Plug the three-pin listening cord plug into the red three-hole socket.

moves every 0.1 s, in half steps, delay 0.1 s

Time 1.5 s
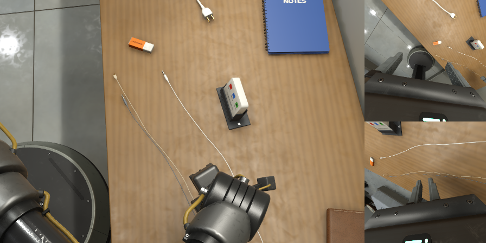C566 R501755332482590539551543425017e481668255 L449695452500600500566500425110e386601454

R443552598515480505500
R441544599512478503500
R440536603512476503500
R437530605510474500500
R436524602511472498500e518574582
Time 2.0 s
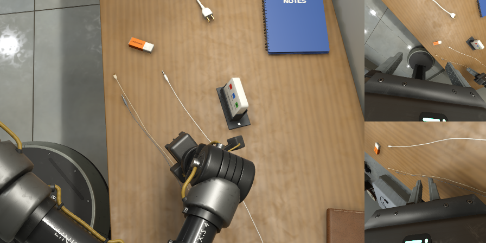C566 R487766356471584545561553441017e485698267 L449695453500600500566500425110e385601454

R433518604509468496500e525554588
R432512601510468494500e528538593
R430508601508466492500e531530599
R428504599509464490500e530520605
R430500593507462485500e529510609
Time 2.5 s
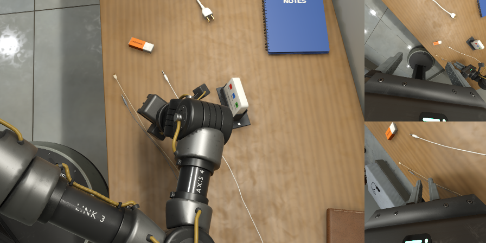C566 R471770381463583542577553464017e490712289 L449695453500600500566500425110e385601454

R432498585508460483500e526500611
R436498576506462483500e525494608
R442498567506462481500e519488607
R447498560505462479500e515484604
R455498553505464477500e510476601 L500498500
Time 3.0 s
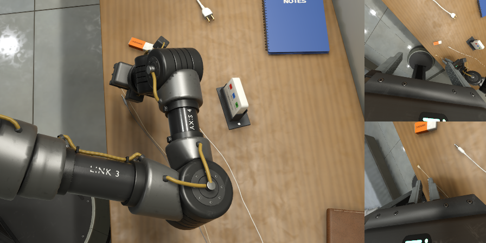C566 R455770400463586534591542494017e497712315 L449695453500600500566500425110e385602454

R461500546503464476500e509470598
R466500542501466476500e505466595
R472500535502466474500e502464591
R477500530502468474500e499458586
R484502527502468472500e496454583
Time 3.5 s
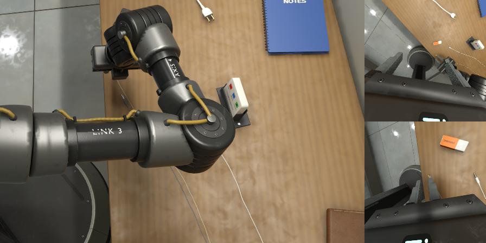C566 R447770410472592527595522522017e499705338 L449695453500600500566500425110e385601454

R490502524502468472500e493454578
R495502521502472474500e489464567
R498500516501476476500e489470557
R502500511502484484500e491474539
R501500504e496486520
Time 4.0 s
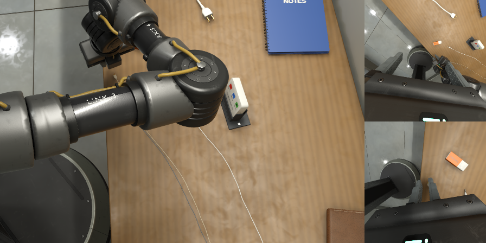C566 R445771415487596523590501544017e497696356 L449695453500600500566500425110e385601454

Re499496506
hold
hold
hold
R501508496509500504500
R502518490520498511500
